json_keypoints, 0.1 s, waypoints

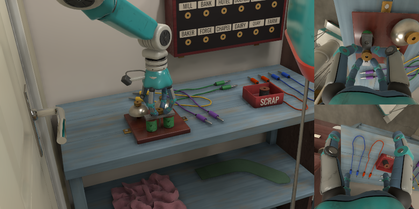R 483 14 981, 0 0 -100, 0 100 0, 126, tips 0 -73 123, 72 0 123, 0 72 123, -72 0 123. L 250 505 880, -1 0 -100, 21 98 -1, 29, tips 0 21 122, 21 0 123, 0 -21 123, -21 0 123. Base. Camera -566 302 1324, 86 22 -45, 22 -97 -5
{"right": {"points": [483.0, 14.5, 1100.9, 482.8, -58.6, 980.9, 482.8, 87.5, 980.9], "thumb": [0.0, -72.6, 123.2], "index": [72.4, 0.0, 123.3], "middle": [0.0, 72.4, 123.3], "ring": [-72.4, 0.0, 123.3]}, "left": {"points": [250.9, 505.1, 1000.1, 254.7, 528.5, 880.0, 244.4, 480.7, 880.3], "thumb": [0.0, 21.2, 122.4], "index": [21.0, 0.0, 122.6], "middle": [0.0, -21.1, 122.9], "ring": [-21.5, 0.0, 123.0]}, "base": [0.0, 0.0, 0.000]}

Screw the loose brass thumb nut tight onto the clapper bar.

{"right": {"points": [483.0, 14.7, 1100.9, 482.9, -58.4, 980.9, 483.0, 87.7, 980.9]}, "left": {"points": [250.4, 505.3, 1000.4, 234.1, 524.2, 880.4, 265.8, 485.5, 880.4], "thumb": [0.0, 21.9, 123.4], "index": [22.4, 0.0, 123.5], "middle": [0.0, -22.1, 122.9], "ring": [-21.7, 0.0, 123.5]}, "base": [-1.4, 0.0, 0.000]}
